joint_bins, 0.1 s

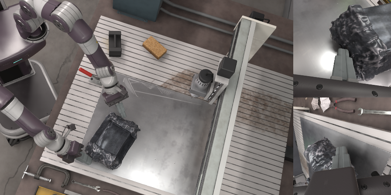R joints -26 57 23 41 47 17 16, 680 159 80, 56 50 -66, -27 -64 -72, 0. L joints 27 23 36 90 -57 -20 -143, 563 376 82, 71 4 -70, 5 -100 -1, 0. Torso joints 629. Camera 973 83 1563, -27 26 -93, 47 88 11

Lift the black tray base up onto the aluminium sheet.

120 120 138 129 65 117 204 0 136 140 117 117 82 118 158 0 127
